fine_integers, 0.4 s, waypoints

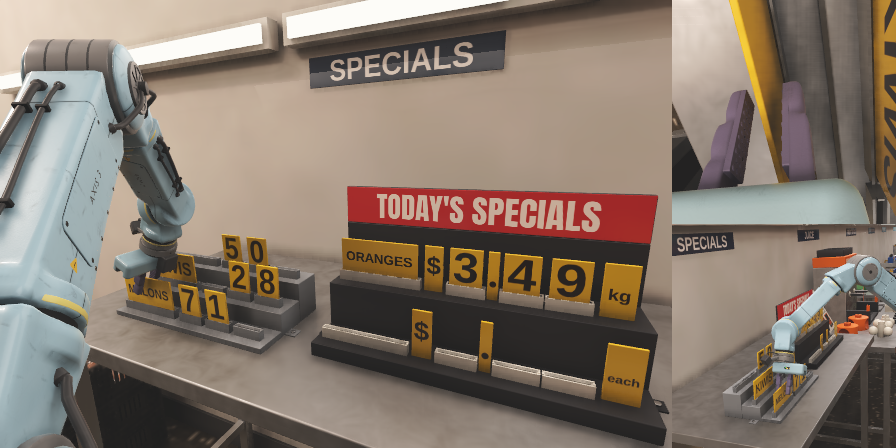R 518 457 74, 0 43 -90, 100 -1 0, 22. Base. Camera 30 -233 357, 87 44 -22, 44 -90 -3
51848,45691,7367,-19790,-19665,-4531,2200,0,0,0

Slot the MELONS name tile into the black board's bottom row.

51620,45640,7414,-19865,-19684,-4341,0,3,-21,-1
